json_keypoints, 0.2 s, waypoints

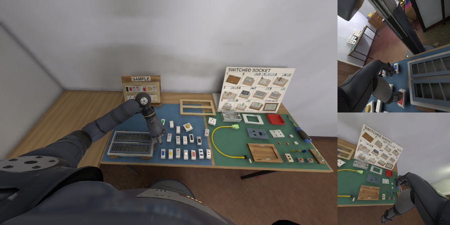R 360 -470 351, 0 0 -100, 97 -25 0, 96, tips 15 -12 123, 21 106 124, 4 106 125, -13 107 122, -28 104 102. L 367 143 80, 7 -8 -99, 79 62 0, 53, tips 15 -13 124, 24 -81 126, 6 -81 125, -10 -40 66, -21 -39 59. Base. Camera 123 17 656, 59 14 -80, 23 -97 0
{"right": {"points": [360.2, -469.6, 471.0, 304.1, -455.6, 350.9, 416.5, -484.1, 351.1], "thumb": [15.0, -12.0, 123.1], "index": [21.1, 105.6, 124.2], "middle": [4.0, 106.3, 125.3], "ring": [-12.5, 106.7, 121.6], "little": [-28.1, 104.4, 102.2]}, "left": {"points": [358.4, 152.8, 199.2, 395.4, 165.6, 80.0, 337.7, 120.1, 79.8], "thumb": [14.6, -12.6, 124.2], "index": [24.0, -81.1, 125.5], "middle": [6.3, -81.0, 125.2], "ring": [-9.9, -40.0, 65.6], "little": [-21.5, -39.2, 59.2]}, "base": [0.0, 0.0, 0.000]}

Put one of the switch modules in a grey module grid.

{"right": {"points": [359.6, -469.8, 471.2, 303.6, -455.6, 351.1, 416.0, -484.1, 351.3]}, "left": {"points": [384.0, 113.8, 200.6, 420.5, 121.3, 80.8, 352.1, 94.7, 80.7], "thumb": [15.4, -12.5, 125.0], "index": [24.0, -81.3, 125.5], "middle": [6.2, -80.9, 125.9], "ring": [-10.0, -40.1, 65.8], "little": [-21.4, -39.5, 59.2]}}
